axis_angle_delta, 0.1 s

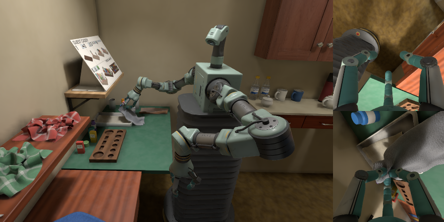R 564 -337 929, 57 1 -82, -46 83 -31, 6, tips 0 -12 144, 5 7 142, -12 3 145. L 245 416 904, 0 0 -100, 50 87 0, 60, tips 0 38 146, 33 -19 146, -33 -19 146. Base. Camera 357 964 1511, -7 -90 -43, -100 7 4

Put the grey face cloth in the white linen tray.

right position: 2.9 -0.2 -0.8; rotation: -0.02 -0.90 -0.43 4.2; gripper: 0.9; thumb: 0.0 1.8 -1.1; index: -1.8 -1.3 -1.5; middle: 2.7 -1.2 -1.9
left position: 0.0 0.0 0.0; gripper: 6.0; thumb: 0.0 0.0 0.0; index: 0.0 0.0 0.0; middle: 0.0 0.0 0.0
base: 0.0 0.0 0.0
